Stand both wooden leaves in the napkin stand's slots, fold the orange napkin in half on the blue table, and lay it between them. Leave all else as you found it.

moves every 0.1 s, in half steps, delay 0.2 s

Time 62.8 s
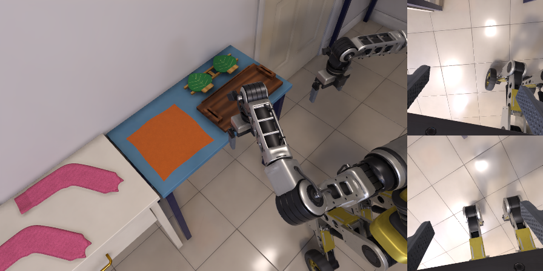C557 R597724433500600500591500542110e667679446 L520705375500600500591500541110e539660307

hold
R500496500 L500496500
R500486500e500486500 L500486500e500486500
R500472500e500470500 L500472500e500470500
R500458500e500460500 L500458500e500460500
R500450500e499456499 L500450500e501456501
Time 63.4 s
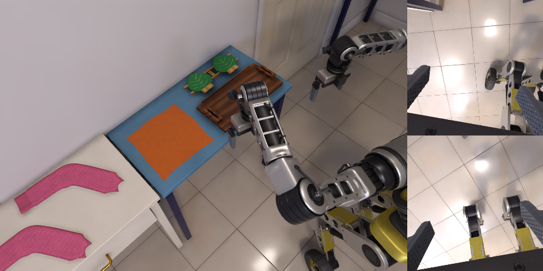C557 R597721433500600500591500542110e667678446 L520702375500600500591500541110e539659307

R500450500e499454499 L500450500e501456501
R500456500e500456500 L500456500e500458500
R500458500e500458500 L500458500e500458500
R500460500e500458500 L500458500e500458500
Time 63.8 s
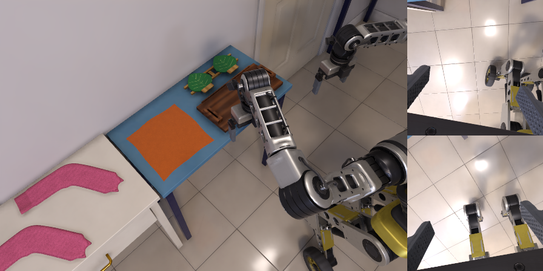C557 R597711433500600500591500542110e667668445 L520692375500600500591500542110e539650307

R500460500e500458500 L500460500e500458500
R500458500e500458500 L500460500e500458500
R500458500e500458500 L500458500e500458500
R500458500e500458500 L500458500e500458500
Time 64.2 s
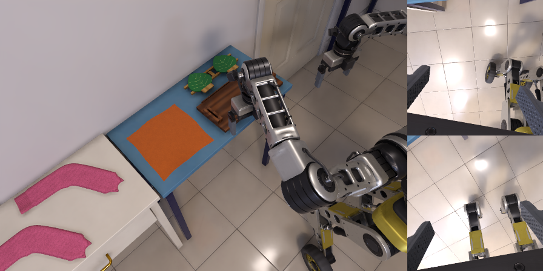C557 R597702433500600500591500542110e667659445 L520683375500600500591500542110e539641307

R500460500e500460500 L500460500e500458500
R500464500e500462500 L500464500e499460499
R500474500e500466503 L500474500e497466497
R500488500 L500488500
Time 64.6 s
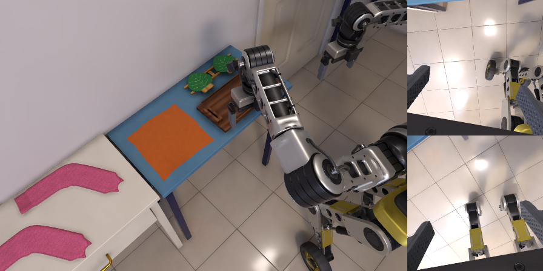C557 R597693433500600500591500542110e667650445 L519674375500600500591500541110e539632307

hold
hold
hold
hold
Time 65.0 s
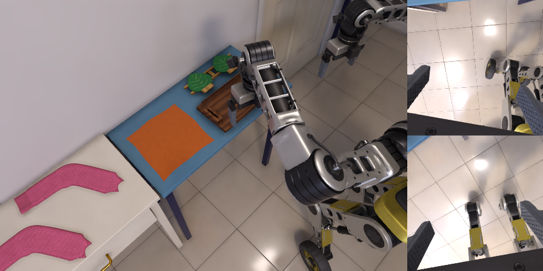C557 R597691433500600500591500542110e667646446 L520672375500600500591500541110e539627307

hold
B500500504
B500500513
B500500523
B500500534
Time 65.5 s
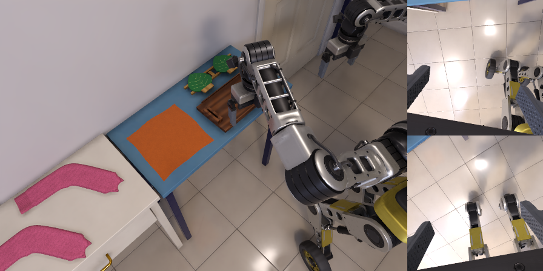C557 R596690432500600500591500542110e667646446 L519671375500600500591500542110e539627306

R499500499 L499500499 B500500544
L500500497 B500500552
B500500559
B500500566
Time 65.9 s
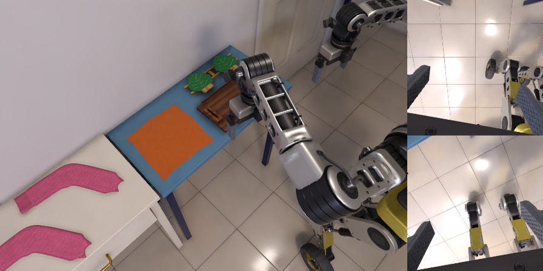C557 R588690427500600500586500550110e657646447 L517671362500600500586500550110e543627296

B500500572
R499498499 L499500499 B500500576
B500500579
L501498499 B500500580
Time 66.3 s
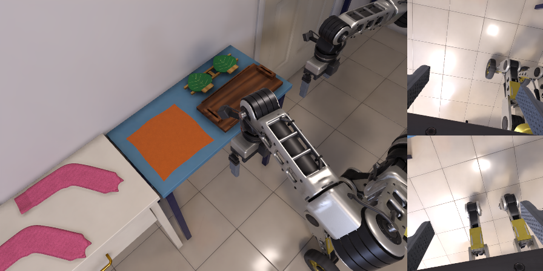C557 R574690414500600500575500566110e637646446 L517671336500600500575500566110e555628276

B500500579
B500500577
L500500500 B500500574
B500500570
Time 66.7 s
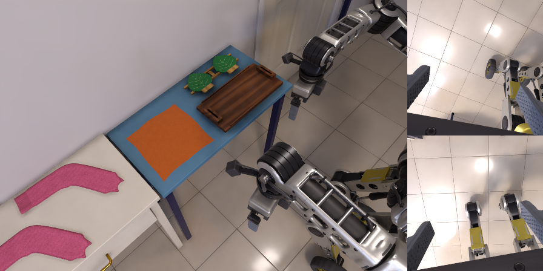C557 R560690393500600500557500582110e613645441 L523671305500600500557500582110e575628255

B500500563
L499500501 B500500556
B500500548
B500500539
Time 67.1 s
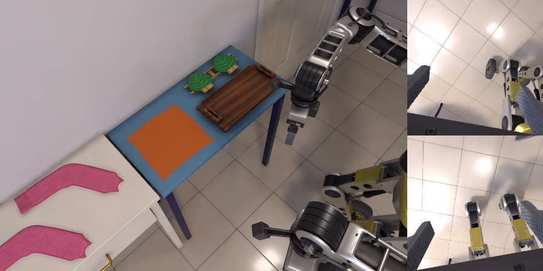C557 R552690374500600500538500592110e594645431 L535671279500600500538500592110e595628242

R500500503 B500500529
B500500518
L500500503 B500500508
L499500504 B504500501
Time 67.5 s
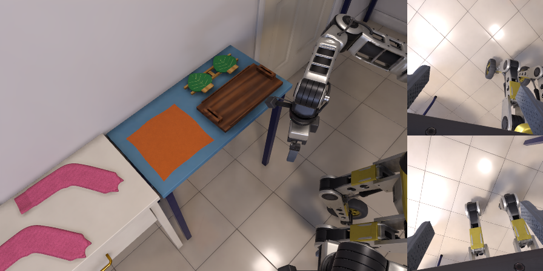C557 R549690362500600500527500596110e584645424 L543671266500600500527500596110e608628236

B513500499
R499502501 L497500500 B523500500
B533500500
B542500500
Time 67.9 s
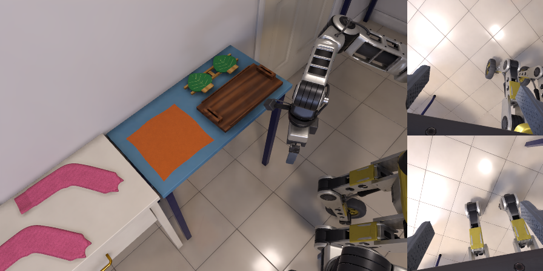C557 R547690361500600500525500597110e581645424 L543671265500600500526500597110e607627237

B549500500
B555500500
B561500500
B565500500
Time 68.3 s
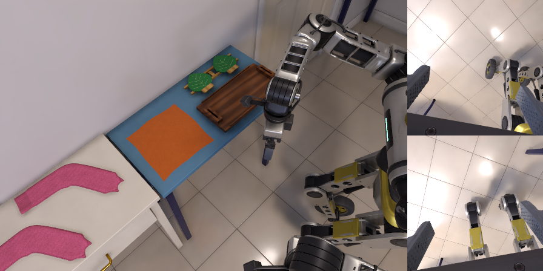C557 R530690366500600500526500597110e565646428 L526671270500600500526500597110e591627241

B568500500
B568500500
B568500500
L500500500 B566500500
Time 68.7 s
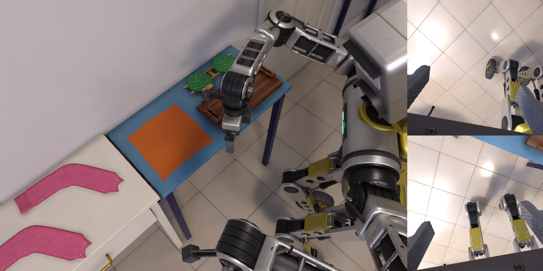C557 R503690373500600500526500597110e538646435 L499671277500600500526500597110e564627248

B563500500
B558500500
B552500499
B544500499
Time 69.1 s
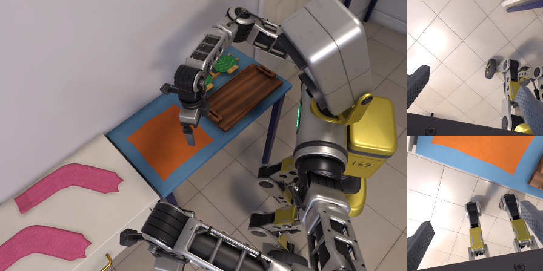C557 R475690380500600500526500597110e510646443 L471671284500600500526500597110e536627255

B536500500
B528500500
B518500500
B508500500
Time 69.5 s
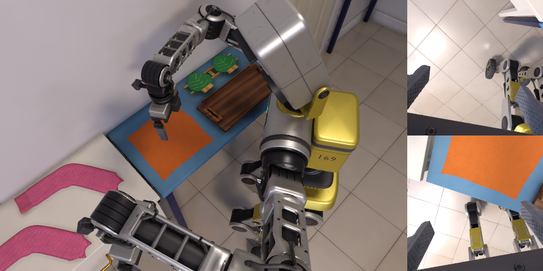C557 R456691385500600500526500597110e491646448 L451671289500600500526500597110e517627260

B502500495
B500500483
B500500469
R499500504 L497500503 B500500456
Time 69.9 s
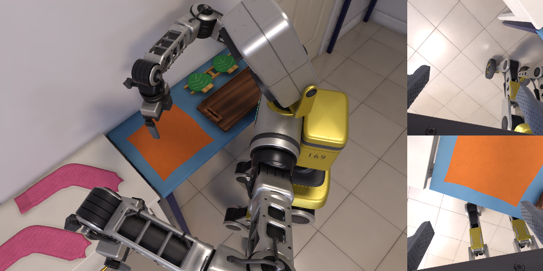C557 R452690387500600500526500597110e486646449 L446671291500600500526500597110e511627262

B500500445
L500500503 B500500436
B500500429
B500500426
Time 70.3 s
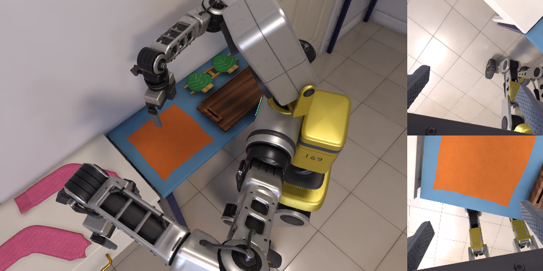C557 R454690399500600500538500593110e497646457 L437671305500600500538500593110e498627268

B500500426
B500500430
B500500435
B500500443
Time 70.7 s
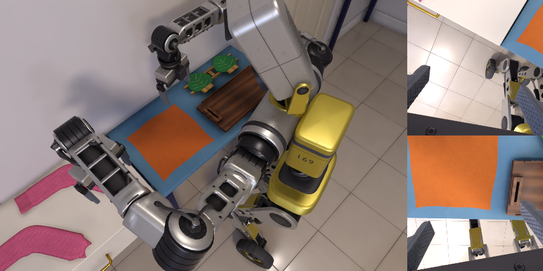C557 R463690420500600500557500582110e517646467 L425671331500600500557500582110e477627282

B500500453
B500500466
B500500480
R499500499 L500500497
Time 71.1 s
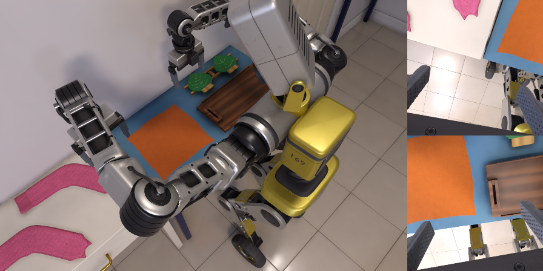C557 R473690435500600500571500571110e534646472 L420671354500600500571500571110e462627296

L499500496
hold
L500500500
R500500500
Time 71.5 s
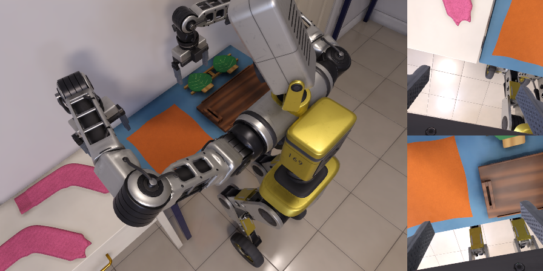C557 R475690437500600500573500568110e537646472 L420671358500600500573500568110e460627299

hold
hold
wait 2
L499502496501498499500
L500504492501496499500
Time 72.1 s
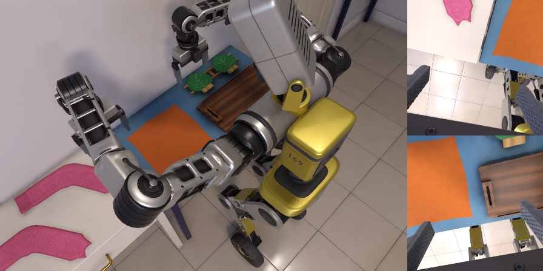C557 R475690437500600500573500568110e537646472 L420671358500600500573500568110e460627299

L501506487504494499500
L501506484504494499500
L500508483506492497500
L501512484507492496500
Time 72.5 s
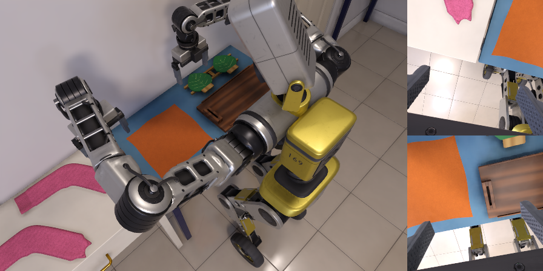C557 R475690437500600500573500568110e537646472 L420672356501600502571498571110e460629297

L503514483507490496500
L504516482508490494500
L505520483510490493500
L505524486508490491500
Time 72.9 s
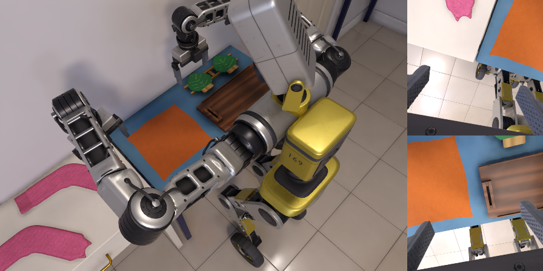C557 R475690437500600500573500568110e537646472 L420675353504600508566492575110e461634293

L507526487508490491500e501536479
L510528493510492490500e497546477
L511530500511492488500e493550482
L511530505511494488500e491548486
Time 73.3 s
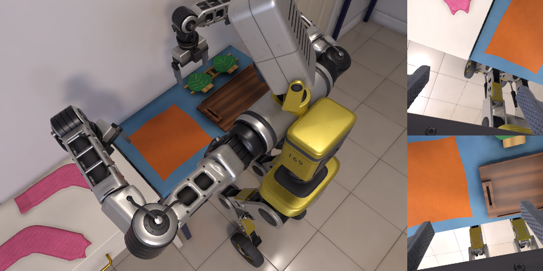C557 R475690437500600500573500568110e537646472 L422680350509598516559482579110e462641288

L514530511510496490500e490548490
L516530518510498490500e486550495
L517530525510500490500e482548502
L518526531508504489500e477548506
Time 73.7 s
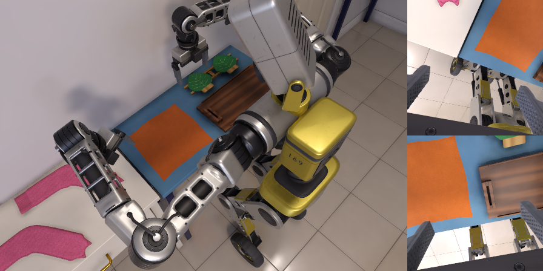C557 R475690437500600500573500568110e537646472 L424687351516596524554471579110e460651284

L520524536507506490500e473544513
L522520541505506491500e472536518
L523516542504508493500e471536519
L525510543503510494500e469528523
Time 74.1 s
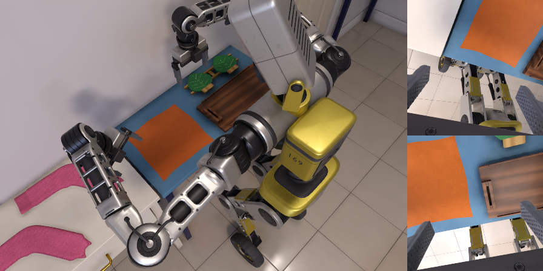C557 R475690437500600500573500568110e537646472 L428692358524593529554462575110e456661286

L525508543500510497500e469518526
L525504543500512500500e469512529
L523500542497512503500
L523498539496512504500
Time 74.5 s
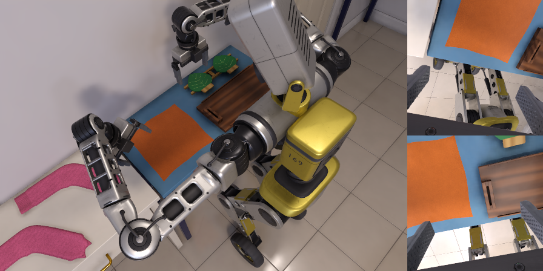C557 R475690437500600500573500568110e537646472 L434695368529591528558460571110e449667291

L523496536494510506500e472498534
Re501496501 L520494531493510507500e479482530
L517492525492508509500e484476529
Re501502499 L519490524492508511500e482470530
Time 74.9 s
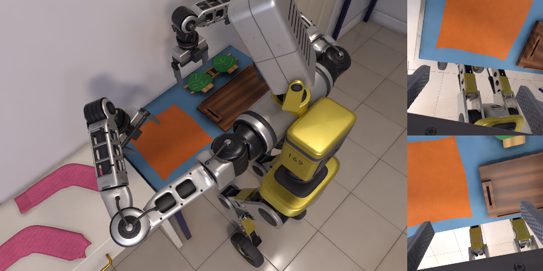C557 R475690437500600500573500568110e537645472 L439694376528593522565464567110e443669298

L516488521490508513500e485470527
L512488514489506514500e488468527
L509490508490504513500e493468519
L506490506490502513500e496468516
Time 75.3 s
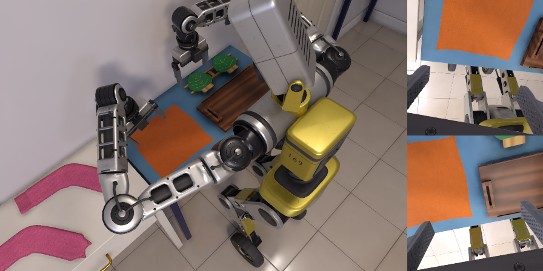C557 R475690437500600500573500568110e537645472 L442692380521597515571474565110e439663304

L504490504490500513500e497468514
L503490503492500511500e500470511
L501490499492500511500e502472510
L500492497493498510500e503476506
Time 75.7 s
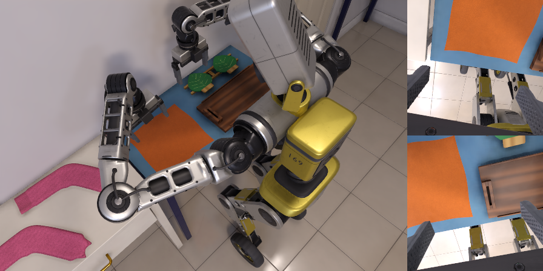C557 R475690437500600500573500568110e537645472 L443690382512599507574487566110e438656308

L500492497495498509500e504478504
L497492497495498509500e504478504
L497494497496498507500e503484503
L500496497497500506500
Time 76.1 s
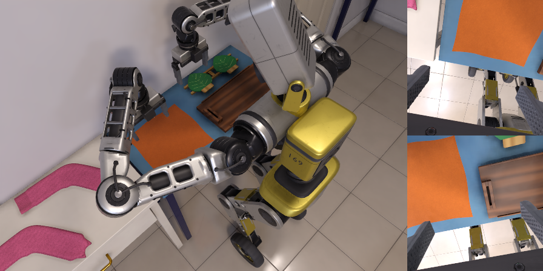C557 R475690437500600500573500568110e537645472 L443688381504600502574495567110e439651309

L500498497499500504500
hold
L500498500499500501500
hold
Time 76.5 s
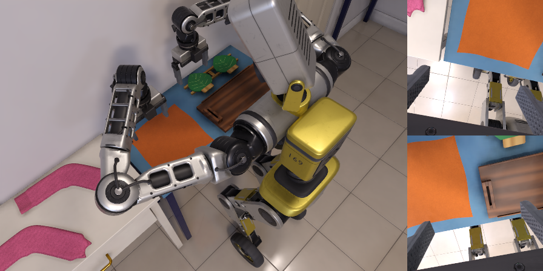C557 R475690437500600500573500568110e537645472 L443687380500600500573499568110e439648310

hold
hold
R504500507499500501500 L504506513
R510500515497500503493 L512514528500500500497
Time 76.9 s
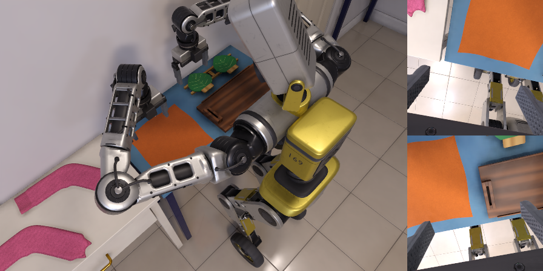C557 R475690437500600500573500568110e537645472 L443687380500600500573500568110e439648310

R517500525494498506500 L519522546e495470537
R522500529492498509494 L525528560e492464551
R528498538490498510500 L533534573e490464571
R531498543487498510493 L537540583501500499495e490466585
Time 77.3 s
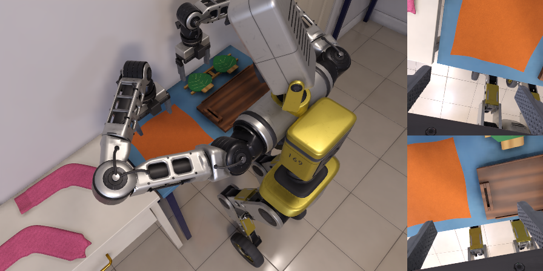C557 R477690441497600497572504569097e541646475 L446691388500600500573500568107e438644315

R531498546487498510500 L538542587
R532498547489498512494 L540542588
R532498545489498512500 L540544588
R532498545489498509493 L540544588501500501495e509490603
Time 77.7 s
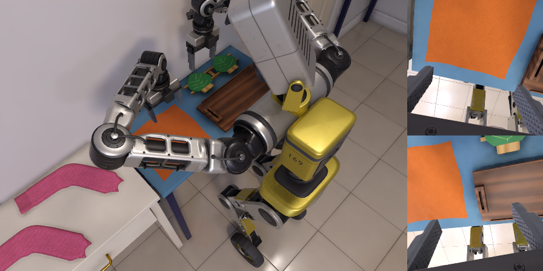C557 R484690450489599488571516569084e553650484 L454699405500600499573500568102e436637333

R532498545489498509500 L538542590e515496603
R532498545489498512494 L537540588e517508600
R533498546489498512500 L538542587e523516600
R533498546489498512493 L540542588503500500495e527522596
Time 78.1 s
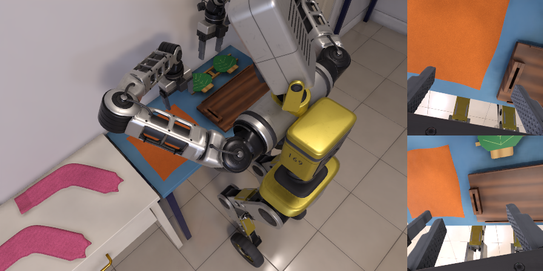C557 R491689460481596480568528568071e566655490 L462709425500600499573501568097e438635356

R532498545489498512500 L538542590e531526591
R532498545487498510494 L537542588501500499497e537532588
R531498546489498509500 L537542588e543538585
R531498546490496510493 L538542590e548544583
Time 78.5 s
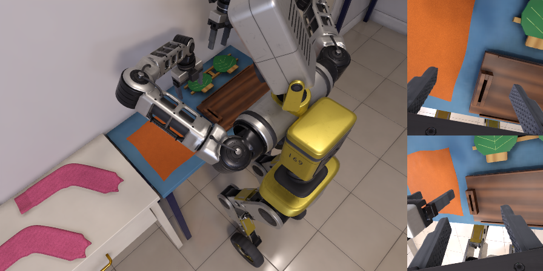C557 R498689470473592471564539566058e579660493 L471718443500600500573500568089e444640378

R532496545489498512500 L538542590e554546577
R533496543489498512495 L537540586501502501496e559548571
R529498542490498510500 L534536577e559548560
R525498535492498509500 L530532567e559546551
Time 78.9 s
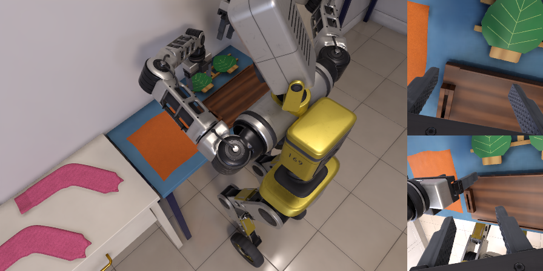C557 R505688480466587463559550564046e590664493 L479727463500600499573500568085e454649396

R517498525493498504500 L519524552
R513498518494500503500 L513516535
L505508518
R503500503500500500497
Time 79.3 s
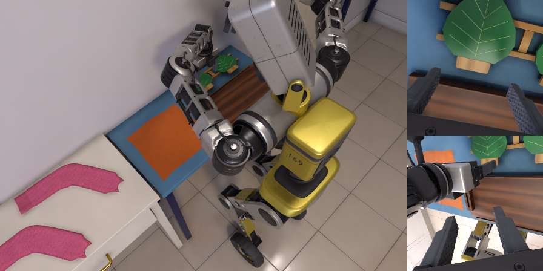C557 R509688487462582457555557561046e596666492 L485733475500600499574500567085e467659407

R500500500500500500497 L500500500
hold
hold
hold
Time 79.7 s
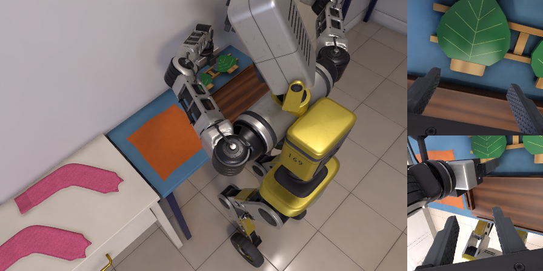C557 R510688488462582457555558561043e596667492 L485734477500600500574500567085e469661409

L499510499501500499497
L497522494
L497544489500500500497
L497560486500500500496
L497564486
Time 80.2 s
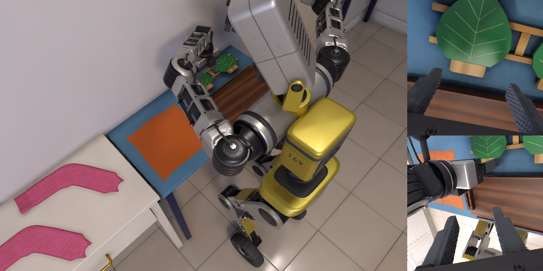C557 R510688488462582457555558561043e596667492 L485736476501600501574499567082e468662409

L498556490
L500542494
L500530497
L500516500
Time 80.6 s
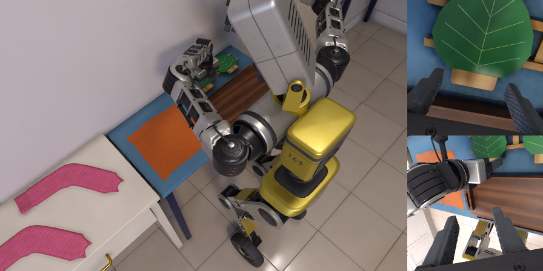C557 R510688488462582457555558561043e596667492 L485749474501600500574499567078e466668408

hold
hold
L500498500500498500460
L500498500500498500460
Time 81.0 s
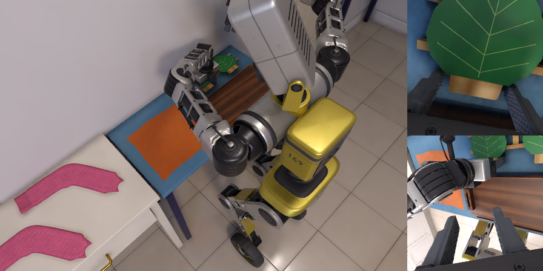C557 R510688488462582457555558561043e596667492 L485753473501600500574499567078e467671408

L500500500500500500460
L500500500500500500490
L500500500500500500490
L500500500500500500490
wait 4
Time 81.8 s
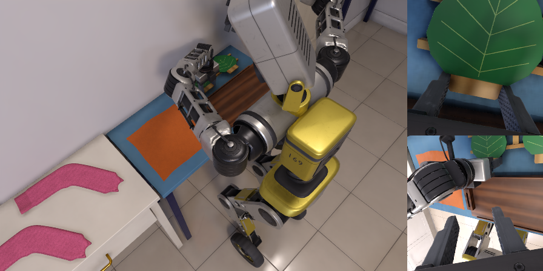C557 R510688488462582457555558561043e596667492 L485753473501600500573499568059e467671408

L499486501
L499470501
R499500499 L499448501504504501500
R497500497 L500436497508510500500
R496500493 L499442496514518500500
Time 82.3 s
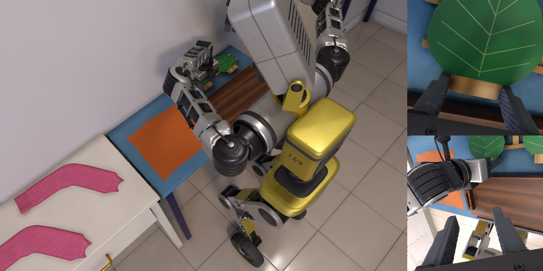C557 R510688488462582457555558561043e596667492 L484749474501600501574499568059e466669408

R494498492 L500460494520526500500e466458472
R493498490 L501474496521528501500
R493498490 L500482494521528501500
R491500492 L503484494521528498500
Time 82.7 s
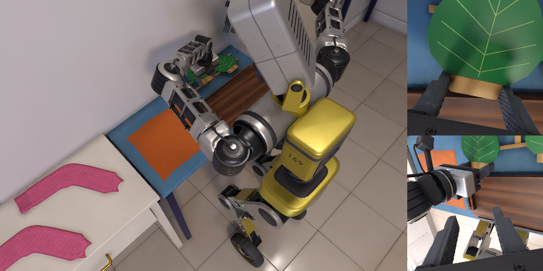C557 R509687486462582457555558560043e596667492 L484738473501599513583492555059e460660403

R491498492 L501482493521528498500
R493498490 L501482493523528500500
R493498490 L503482494523530500500
R491500492 L503482494521530501500e474490469
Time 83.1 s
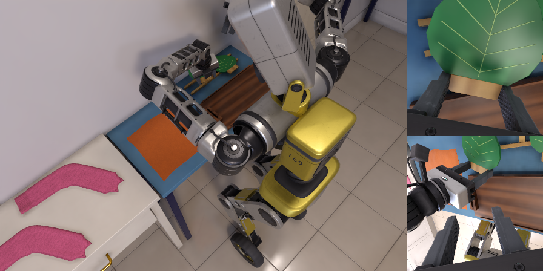C557 R507687484462582457555558561043e595667493 L484734471506596528593484534059e452656396

R493500493 L501482493521528501500e475488468
R494500492 L503482491523528500500
R493498490 L503482491523528500500
R491498492 L503482491523528500500
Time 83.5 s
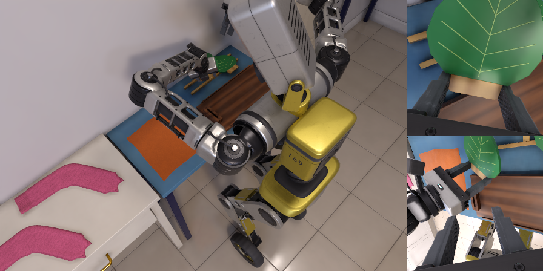C557 R506687482462582457555558561043e594666493 L485730470513590542598481510059e446654389

R491498492 L504482493523528500500
R493498490 L504480493521528501500
R493498490 L503480491521528501500
R494498492 L503482491523528500500
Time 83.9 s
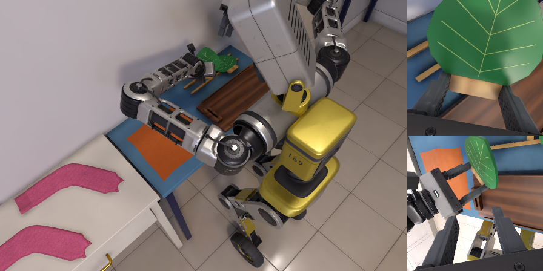C557 R504687480462582457555558561043e592666493 L486726468523582553597481486059e440655381

R493500493 L503482491523528500500
R491500492 L504480490523528500500
R493500490 L504480490523528500500
R493498490 L504482490523530500500
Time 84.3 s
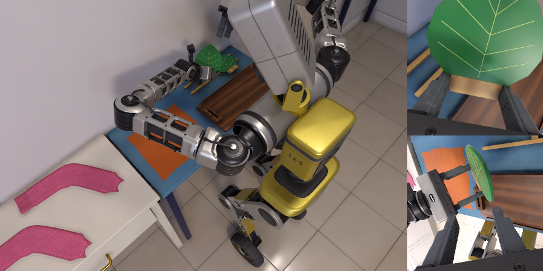C557 R502686479462582457555558561043e591666493 L487722466535573559592486463059e435659374

R494498492 L504482490521530501500
R493498493 L504482490521526501500
R494498494 L503486491518522501500e493528479
R496500496 L501490493513516501500e495520485
